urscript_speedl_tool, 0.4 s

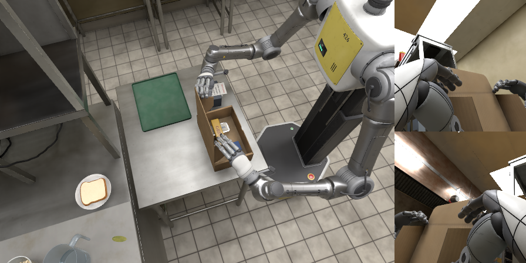R 2 962 679, -1 31 -95, -23 -92 -30, 87, tips 10 1 134, 25 103 136, 7 104 136, -11 106 132. L 72 962 451, -55 32 78, 36 92 -12, 92, tips 10 3 134, 25 -106 135, 6 -106 135, -12 -105 132. Base. Camera 1190, -4 88 47, 100 5 0

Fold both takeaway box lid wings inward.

speedl(in_tool([-0.045, 0.013, -0.088, 0.38, 0.17, -0.19]), a=5) # right
rq_move(27) # right
set_thumb([0.001, -0.010, 0.000]) # right
set_index([0.000, 0.004, 0.001]) # right
set_middle([0.000, 0.003, 0.000]) # right
set_ring([0.000, 0.000, 0.000]) # right
speedl(in_tool([-0.045, -0.010, -0.092, -0.40, 0.19, 0.20]), a=5) # left
rq_move(30) # left
set_thumb([0.000, 0.000, 0.000]) # left
set_index([0.000, 0.000, 0.000]) # left
set_middle([0.000, 0.000, 0.000]) # left
set_ring([0.001, 0.000, -0.003]) # left
set_base([0.000, 0.000, 0.000])
